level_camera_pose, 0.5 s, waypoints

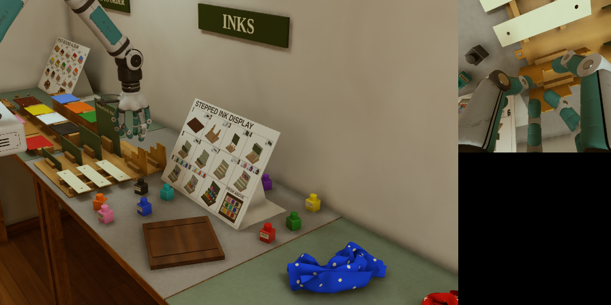R -318 600 1606, 0 100 -1, 58 1 82, 23, tips 0 -18 147, 45 -14 147, 12 16 147, -12 16 147, -45 -14 147. Base. Camera 1617, 0 38 92, 100 0 0
R421650651500600499558501582023t500500500i500500500m500500500r500500500l500500500 B500500500

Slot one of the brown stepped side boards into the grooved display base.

R416656663500600500578500563022
